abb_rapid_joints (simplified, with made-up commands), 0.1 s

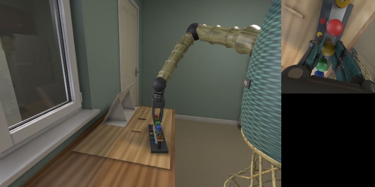R joints 113 47 31 123 -100 -47 -43, 572 -271 144, 1 0 -100, -91 -41 -1, 28. Torso joints 821. Base. Camera 332 539 563, 39 -88 -28, -91 -41 1
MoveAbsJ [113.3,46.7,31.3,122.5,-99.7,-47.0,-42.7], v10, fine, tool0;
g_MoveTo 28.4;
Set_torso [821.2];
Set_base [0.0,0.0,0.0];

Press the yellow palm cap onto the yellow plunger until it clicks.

MoveAbsJ [112.4,46.3,31.1,121.9,-100.3,-46.5,-42.4], v40, fine, tool0;
g_MoveTo 0.1;
